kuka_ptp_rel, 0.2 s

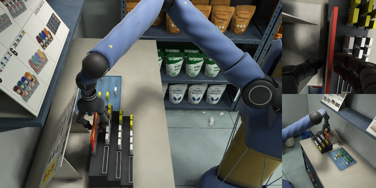R joints 22 125 -40 101 -69 31 -24, 378 -873 189, 1 4 -100, -37 93 3, 22, tips 0 -23 177, 15 21 178, -15 21 178. Torso joints 634. Base. Camera 947 -506 1037, -69 -20 -70, -32 95 5

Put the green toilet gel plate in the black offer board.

PTP_REL {A1 -0.09, A2 0.05, A3 0.15, A4 -0.05, A5 -0.07, A6 0.09, A7 -0.01}
GRIP(22.1)
